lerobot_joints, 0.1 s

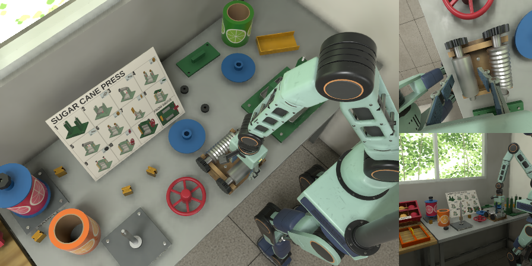R joints -39 29 -3 137 6 14 117, 287 189 846, -1 0 -100, 100 5 -1, 70. Torso joints 385. Base. Camera 73 539 1982, 32 -25 -91, -64 -77 -1
{"j1.pos": -38.6, "j2.pos": 29.1, "j3.pos": -2.7, "j4.pos": 137.2, "j5.pos": 6.2, "j6.pos": 14.4, "j7.pos": 117.2, "grip.pos": 51, "t1.pos": 384.6, "forward.pos": 0.0, "left.pos": 0.0, "turn_left.pos": 0.0}

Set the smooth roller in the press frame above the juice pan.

{"j1.pos": -38.2, "j2.pos": 31.8, "j3.pos": -2.2, "j4.pos": 136.8, "j5.pos": 6.5, "j6.pos": 12.0, "j7.pos": 116.4, "grip.pos": 51, "t1.pos": 384.7, "forward.pos": 0.0, "left.pos": 0.0, "turn_left.pos": 0.0}
